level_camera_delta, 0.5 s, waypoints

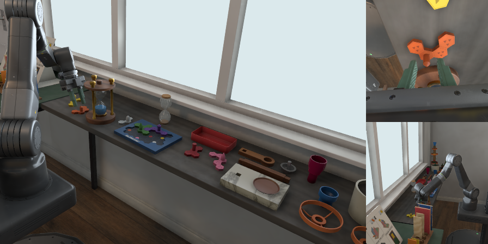R -450 553 1288, 31 93 -21, 55 0 84, 36. Base. Camera 604, 4 43 90, 100 -9 0

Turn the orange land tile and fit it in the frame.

R511522493 B500500500
